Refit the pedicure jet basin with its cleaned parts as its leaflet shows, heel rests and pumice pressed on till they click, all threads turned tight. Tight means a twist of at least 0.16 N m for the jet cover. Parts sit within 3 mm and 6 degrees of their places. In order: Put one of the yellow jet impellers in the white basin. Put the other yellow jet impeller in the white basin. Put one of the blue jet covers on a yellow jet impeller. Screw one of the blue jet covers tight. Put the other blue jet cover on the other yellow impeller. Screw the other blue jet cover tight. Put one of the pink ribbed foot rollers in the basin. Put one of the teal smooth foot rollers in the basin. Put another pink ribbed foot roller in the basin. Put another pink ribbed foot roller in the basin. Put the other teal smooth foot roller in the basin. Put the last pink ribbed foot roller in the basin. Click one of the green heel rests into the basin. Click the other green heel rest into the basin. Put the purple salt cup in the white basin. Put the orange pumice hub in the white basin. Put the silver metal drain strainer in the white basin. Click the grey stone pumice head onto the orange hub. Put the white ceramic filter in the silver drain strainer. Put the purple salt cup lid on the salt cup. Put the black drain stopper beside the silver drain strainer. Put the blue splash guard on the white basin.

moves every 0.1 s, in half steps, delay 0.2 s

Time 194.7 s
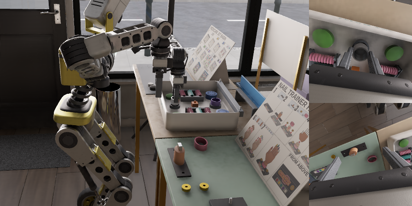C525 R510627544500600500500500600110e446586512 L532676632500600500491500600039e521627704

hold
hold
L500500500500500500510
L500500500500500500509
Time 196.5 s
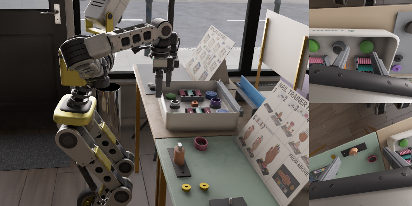C525 R510627544500600500500500600110e446586513 L522662658501600500516500599056e510621731

L459504603501522501500e411498589
L461514602501522501500
L465532595501522501500
L469548582501522501500
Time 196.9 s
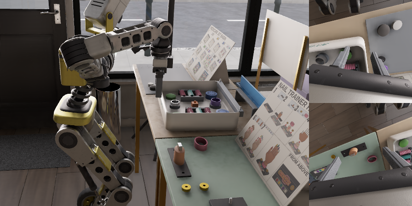C525 R510627544500600500500500600110e446586513 L513662681500600499532501595056e490621751

L477556554501522501500
L489552528500522500500
L497532511500514500500
hold
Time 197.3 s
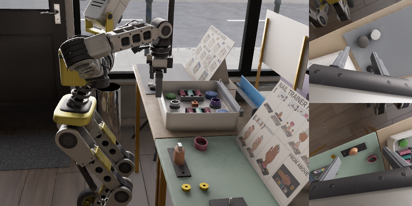C525 R509627544500600500500500600110e446586513 L508673695500600499548501588056e473624760

L500500500
hold
L500506500
L500536500
L500564500
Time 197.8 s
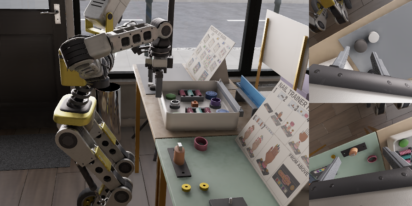C525 R510627544500600500500500600110e446586513 L507676696500600500551501586056e473625760

L500556500
L500534500
L500514500
hold
